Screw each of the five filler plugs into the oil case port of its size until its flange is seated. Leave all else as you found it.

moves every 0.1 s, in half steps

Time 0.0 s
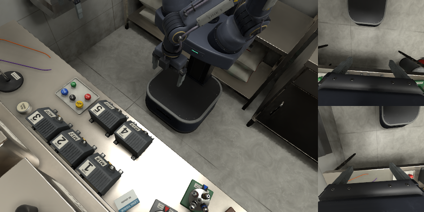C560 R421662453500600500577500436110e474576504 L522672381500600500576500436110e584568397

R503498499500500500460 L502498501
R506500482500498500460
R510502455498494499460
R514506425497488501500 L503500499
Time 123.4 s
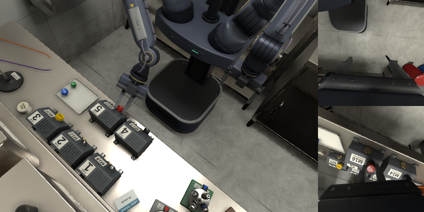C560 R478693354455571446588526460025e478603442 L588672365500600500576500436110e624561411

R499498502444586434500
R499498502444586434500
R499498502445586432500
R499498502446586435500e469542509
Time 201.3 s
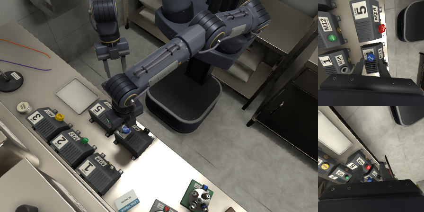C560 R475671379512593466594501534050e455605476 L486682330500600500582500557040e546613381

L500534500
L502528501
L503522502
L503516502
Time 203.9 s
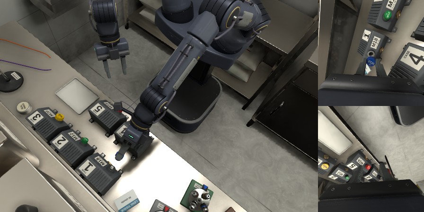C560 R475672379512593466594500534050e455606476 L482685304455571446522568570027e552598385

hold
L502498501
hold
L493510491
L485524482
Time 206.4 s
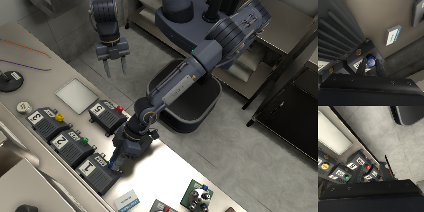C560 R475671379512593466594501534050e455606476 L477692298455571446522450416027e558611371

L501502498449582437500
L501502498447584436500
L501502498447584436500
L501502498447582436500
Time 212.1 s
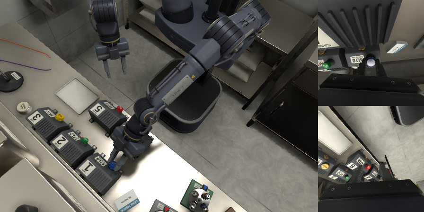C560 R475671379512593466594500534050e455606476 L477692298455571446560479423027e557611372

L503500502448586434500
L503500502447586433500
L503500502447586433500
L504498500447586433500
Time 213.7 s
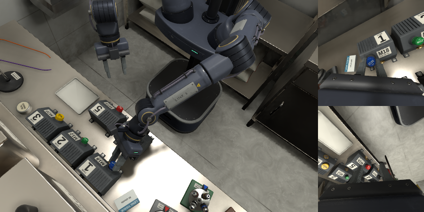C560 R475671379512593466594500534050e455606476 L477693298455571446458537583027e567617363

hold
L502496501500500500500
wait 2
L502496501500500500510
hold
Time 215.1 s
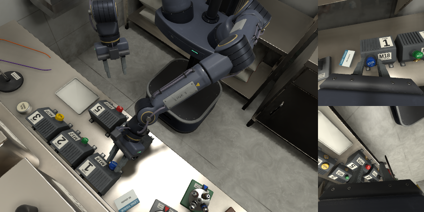C560 R475671379512593466594501534050e455606476 L477693298455571446430510571037e566617363

L504500500554414565500
L503498502554414565500
L501496503554414565500
L501498503554414565500
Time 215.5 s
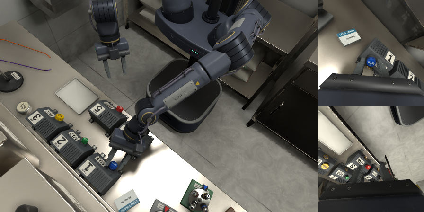C560 R475671379512593466594501534050e455606476 L477693298455571446413451508037e565616364

L502498501553414567500
L502498501553414567500
L501498503554414565500e490500506
L502498501554414565500
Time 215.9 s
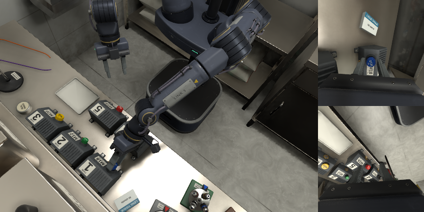C560 R475671379512593466594501534050e455606476 L477693298455571446462430440037e562614367

L502498504556412566500
L502496504553416564500
L502498501554414565500
L502498501555412568500
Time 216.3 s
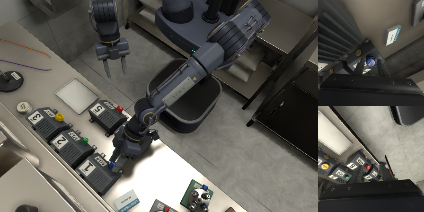C560 R475671379512593466594501534050e455606476 L477693298455571446539461416037e559612369

L502500501554414565500
L501498503554414565500
L502498504554416565500
L501498503553414567500
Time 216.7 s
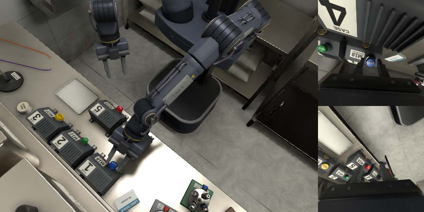C560 R475671379512593466594501534050e455606476 L477693298455571446587522456037e555610373

L502498501554414565500
L502498501554414565500
L502496501553416564464
L502498501534442544500
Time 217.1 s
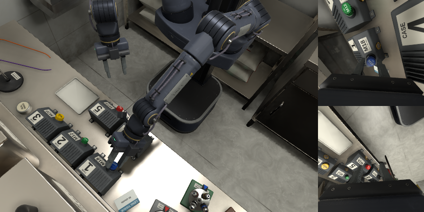C560 R475671379512593466594501534050e455606476 L477692298455571446572565525037e551610377

L502498501515476518500
L503500502
hold
hold
L502498501498504499500
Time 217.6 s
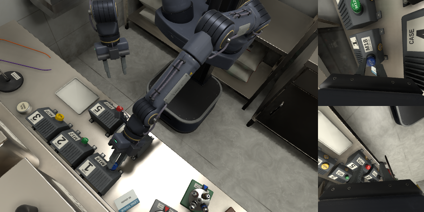C560 R475671379512593466594501534050e455606476 L477693298455571446568566531027e551610378

L502498501483530478500
L502498501460562453500
L502498501448582439500
L502500501447584436500
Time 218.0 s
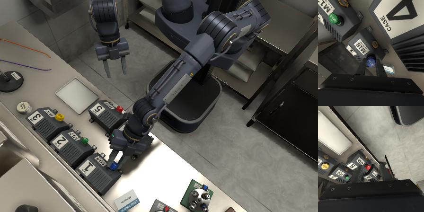C560 R475671379512593466594501534050e455606476 L477693298455571446588546487027e553610376

L503500502446586435500
L503500502447586433500
L503500502447588433500e525514473
L503500502448586434500
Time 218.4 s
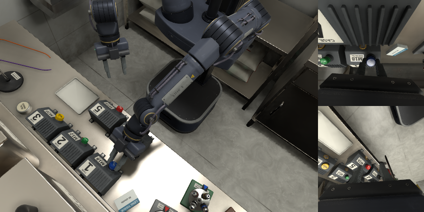C560 R475672379512593466594500534050e455606476 L477693298455571446567486427027e557611372

L503500502447586433500
L503500502447588433500
L503500502447584436500
L504500500447586433500
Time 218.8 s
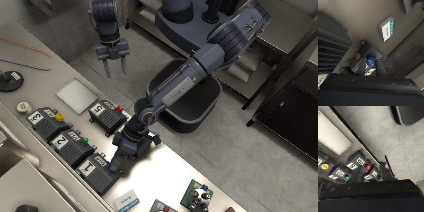C560 R475671379512593466594500534050e455606476 L477693298455571445496437422027e560613369

L504500500445588432500
L504498500447586433500
L504498500445588432500
L503498499447586433500
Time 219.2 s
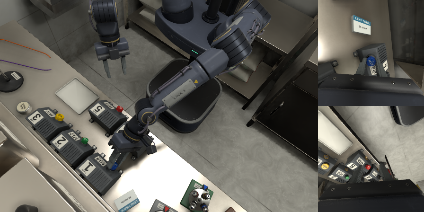C560 R475671379512593466594500534050e455606476 L477693298454571446427436478027e563614366

L503498499448584434500
L503498499447586433500
L503498499445586432500
L503498499444588434500
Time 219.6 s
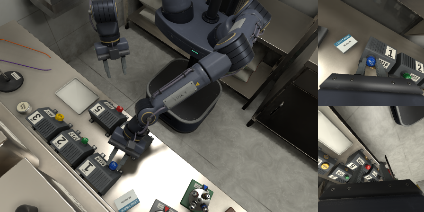C560 R475671379512593466594501534050e455606476 L477693298455571446414482548027e565617364

L503498499444586434500
L503498499447582436500
L502498501464558455500
L502498501485524482500
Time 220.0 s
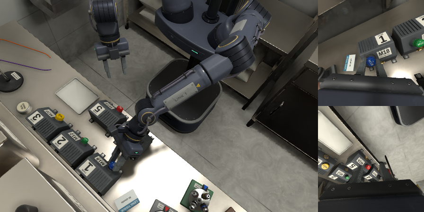C560 R475671379512593466594501534050e455606476 L477693298455571446457535583027e567618363

hold
L502498501500500500500
L502498501500500500510
hold
hold
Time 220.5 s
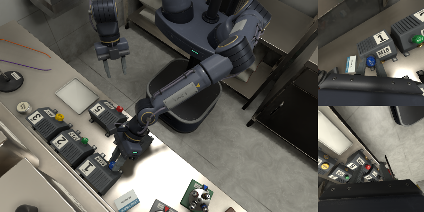C560 R475671379512593466594501534050e455606476 L477693298455571446460538583027e567618363

hold
hold
hold
L501498503501498503500
L501498503517470522500e498506499
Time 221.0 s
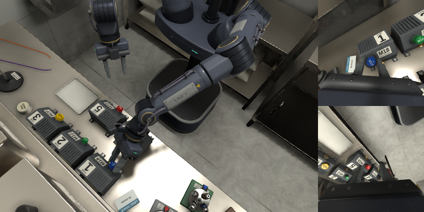C560 R475671379512593466594501534050e455606476 L477693298455571446459537583037e567618363

L501498503540438547500
L502498501551420563500
L502498501555412568500
L501498503554414565500
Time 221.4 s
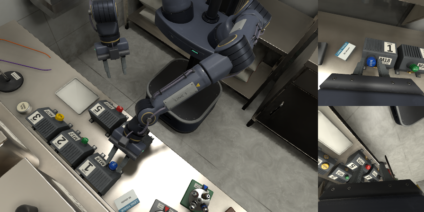C560 R475671379512593466594501534050e455606476 L477693298455571446416486552037e566617363

L501498503556412566500
L501496503553414564500
L502496501553414567500
L503498502552416566500
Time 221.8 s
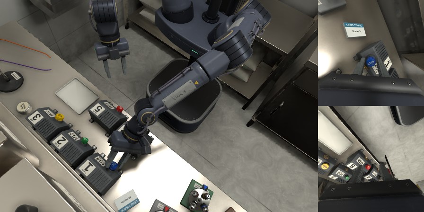C560 R475671379512593466594501534050e455606476 L477693298455571446424437481037e563615365

L503498502554414565500e491498507
L501498503554414565500
L502498501554414565500
L501498503555414568500
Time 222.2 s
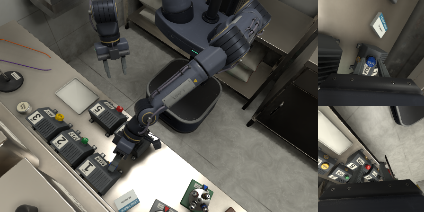C560 R475671379512593466594500534050e455606476 L477693298455571446490436424037e561613368

L503498502555414568500
L501498503554414565500
L502498501554414565500
L501498503554414565500
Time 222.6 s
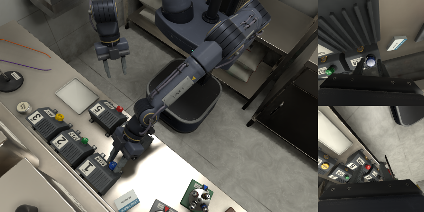C560 R475671379512593466594501534050e455606476 L477693298455571446563482424037e557611371

L503498502556412566500
L502498501556414566500
L502498501554414565500
L502498501553416564500
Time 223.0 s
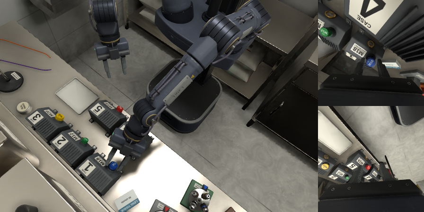C560 R475671379512593466594501534050e455606476 L477693298455571446589542482037e554611375

L501498503553416564464
L502498501534442544500e492504505
L502498501515476518500
hold
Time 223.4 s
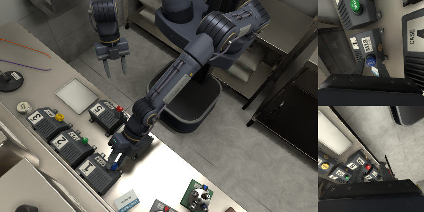C560 R475671379512593466594501534050e455606476 L477693298455571446568566531037e552610376

L502498501500500500500
hold
L501498503498502499500
L501498503482528480500
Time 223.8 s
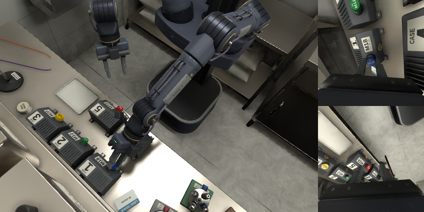C560 R475671379512593466594501534050e455606476 L477693298455571446569566530027e552610376

L501498503460562453500
L502498501448582439500
L503500502446586435500
L503500502446588435500
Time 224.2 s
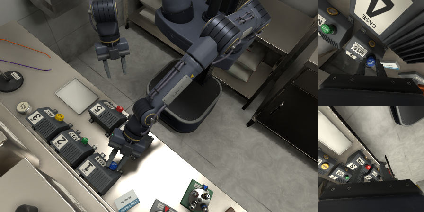C560 R475671379512593466594500534050e455606476 L477693298455571446589532468027e555611374

L503500502447586436500
L503500502447588433500
L503500502447586433500
L503500502447588433500
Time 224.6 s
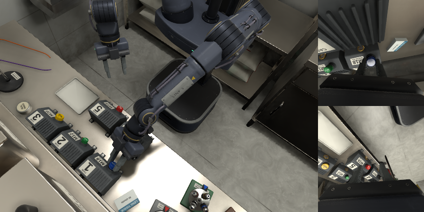C560 R475671379512593466594501534050e455606476 L476693298455571445552471420027e558612370

L503500502447588433500
L503500502446586435500
L504500500447588433500
L504500500448584434500
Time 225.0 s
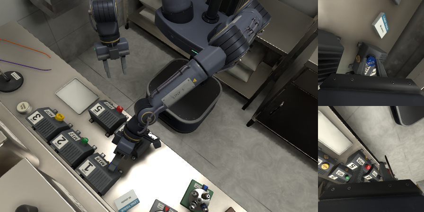C560 R475671379512593466594500534050e455606476 L476693298455571446476432431027e562614367

L504498500447586433500
L504498500447586433500
L504498500447586433500
L504498500447586433500
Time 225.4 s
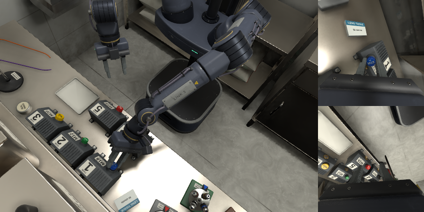C560 R475671379512593466594500534050e455606476 L476693298455571446418443495027e564616365

L503498499445586432500
L503498499446584435500
L503496499445586432500
L503496499447586433500
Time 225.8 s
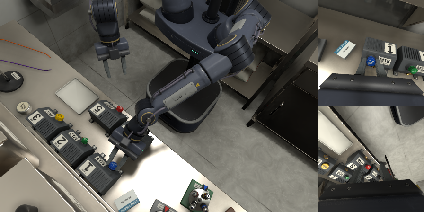C560 R475671379512593466594501534050e455606476 L477693298455571446422497562027e566617363

L503496499446584435500
L502496501463558457500
L502496501483524481500
hold
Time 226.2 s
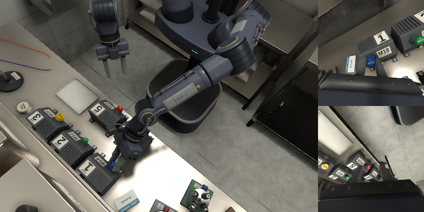C560 R475671379512593466594501534050e455606476 L477693298455571446459537583027e567618363

hold
hold
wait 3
L502494501500500500510
hold
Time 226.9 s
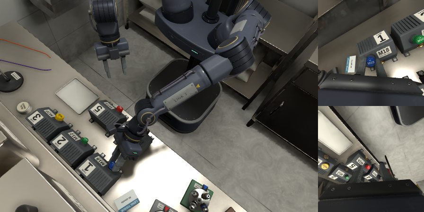C560 R475671379512593466594501534050e455606476 L477693298455571446459537583027e567618362

hold
L501498503
L501502503508486510500
L501500503530454536500e498506499
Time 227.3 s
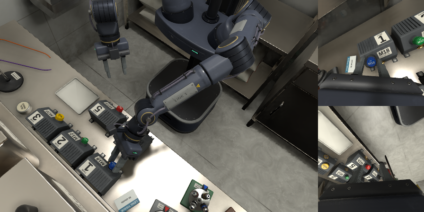C560 R475671379512593466594501534050e455606476 L477693298455571446455534582037e566618363

L501498503545426557500
L503498502553416564500
L501498503555414568500
L502500501554414565500
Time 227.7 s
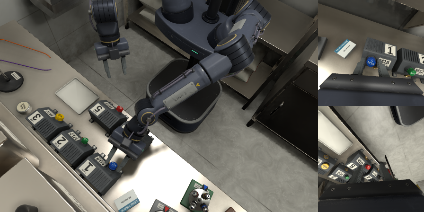C560 R475671379512593466594501534050e455606476 L477693298455571446413479545037e566617364

L501498503556412566500
L501498503554414565500e493500503
L504498500553412567500
L503500502554414565500
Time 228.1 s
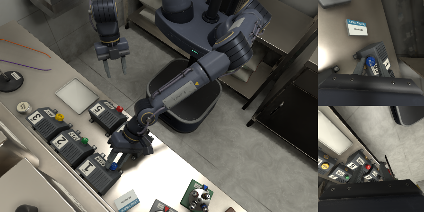C560 R475671379512593466594501534050e455605476 L477693298455571446430434472037e564616365

L501498503555414568500
L502496501554414565500
L502496501554414565500
L501496503553414564500
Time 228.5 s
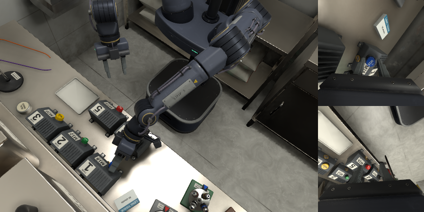C560 R475671379512593466594501534050e455605476 L477693298455571446500440420037e561614367

L503498502554414565500
L501498503554416565500
L502500501556414566500
L501498503554414565500
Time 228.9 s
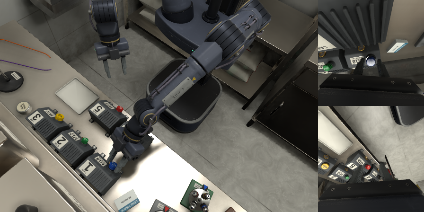C560 R475671379512593466594501534050e455605476 L476693298455571446569490429037e558612371

L503498502553412567500
L502498504553412567500
L502498501554414565500
L502498501556414566500
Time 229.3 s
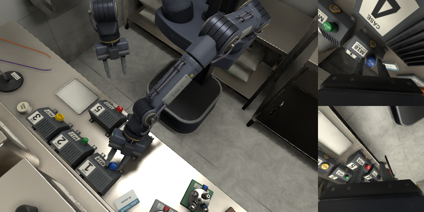C560 R475671379512593466594501534050e455605476 L477693298455571446587548491037e553610375

L502498501546428555464e491504507
L502498501524460530500
hold
hold
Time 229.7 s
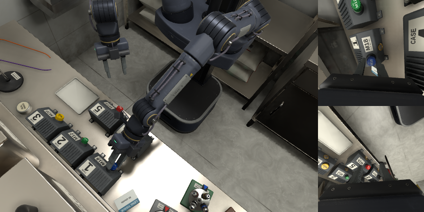C560 R475671379512593466594501534050e455606476 L477693298455571446568566531028e552610376

hold
hold
L501498503492514490500
L501498503471546467500
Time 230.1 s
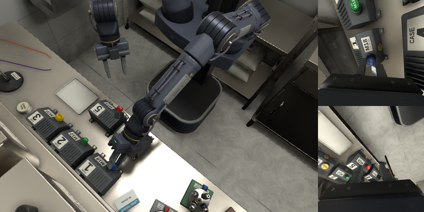C560 R475671379512593466594501534050e455606476 L477693298455571446571565527027e552610376

L501498503454574445500
L501498503447584436500
L501500503445588432500
L501500503447586433500
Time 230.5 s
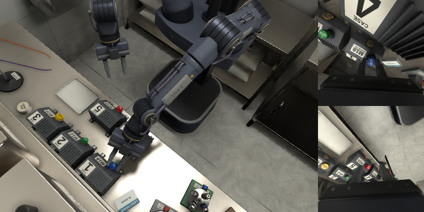C560 R475671379512593466594501534050e455605476 L477693298455571445588525460027e555611373

L502500501447588433500
L503500502448586434500
L503500502447586433500
L503500502447584436500
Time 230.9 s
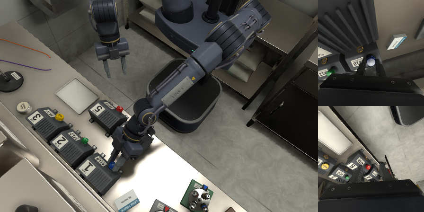C560 R475671379512593466594501534050e455606476 L476693298455571445544464417027e559612370

L503500502447588433500
L504500500448584434500
L504498500447586433500
L503498499447586433500
